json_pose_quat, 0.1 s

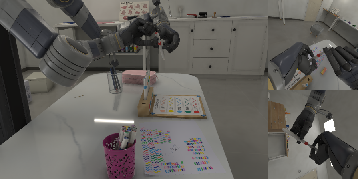R 511 57 316, 96 -25 -10, 26 73 63, 1, tips 17 35 106, 19 56 108, 6 45 63, -10 43 56, -22 41 51. L 512 91 264, -40 -74 -55, -90 42 9, 1, tips 18 -34 107, 19 -55 108, 7 -45 62, -10 -43 56, -22 -41 51. Base. Camera 550 -766 404, -16 93 -33, 99 15 -3
{"right": {"position": [0.511, 0.057, 0.316], "rotation": [0.655, 0.337, 0.661, 0.146], "gripper": 0.001, "thumb": [0.017, 0.035, 0.106], "index": [0.019, 0.056, 0.108], "middle": [0.006, 0.045, 0.063], "ring": [-0.010, 0.043, 0.056], "little": [-0.022, 0.041, 0.051]}, "left": {"position": [0.512, 0.091, 0.264], "rotation": [0.421, 0.491, -0.730, 0.222], "gripper": 0.001, "thumb": [0.018, -0.034, 0.107], "index": [0.019, -0.055, 0.108], "middle": [0.007, -0.045, 0.062], "ring": [-0.010, -0.043, 0.056], "little": [-0.022, -0.041, 0.051]}, "base": [0.000, 0.000, 0.000]}

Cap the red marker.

{"right": {"position": [0.511, 0.059, 0.315], "rotation": [0.654, 0.337, 0.661, 0.146], "gripper": 0.000, "thumb": [0.018, 0.040, 0.104], "index": [0.020, 0.050, 0.105], "ring": [-0.010, 0.042, 0.056], "little": [-0.021, 0.041, 0.051]}, "left": {"position": [0.512, 0.090, 0.266], "gripper": 0.000, "thumb": [0.018, -0.039, 0.104], "index": [0.020, -0.049, 0.104], "little": [-0.021, -0.041, 0.052]}}
